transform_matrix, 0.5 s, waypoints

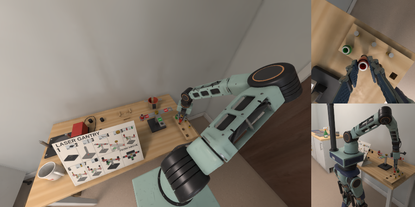R 383 -281 100, 9 -8 -99, -71 -70 -1, 27. Base. Camera -5 104 784, 65 -27 -71, -38 -93 0
matrix: 0.697 -0.712 0.089 0.383 -0.707 -0.702 -0.083 -0.281 0.121 -0.005 -0.993 0.100; gripper: 0.027
base: 0.000 0.000 0.000

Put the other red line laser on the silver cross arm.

matrix: 0.697 -0.712 0.086 0.408 -0.707 -0.702 -0.081 -0.260 0.118 -0.005 -0.993 0.210; gripper: 0.000
